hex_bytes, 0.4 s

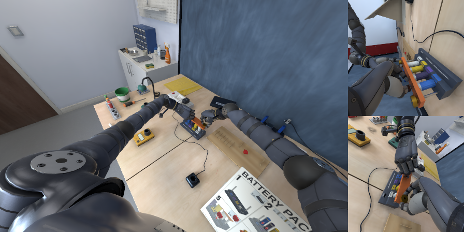R 193 570 484, 0 100 1, -52 0 85, 10, tips 15 29 125, 15 65 126, 6 44 74, -10 40 66, -21 39 60. L 121 575 563, 68 60 42, -53 1 85, 1, tips 15 -35 124, 16 -59 125, 7 -43 74, -9 -40 66, -22 -39 60. Base. Head 29 46. Camera 687, 0 71 70, 100 0 0

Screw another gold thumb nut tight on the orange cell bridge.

7FB803819800800800FFF82494A77682E6E17708047FC7D38018007D98057FF7D1800800800800800800F91800800800800800800800800800800800800800800800800800800800800
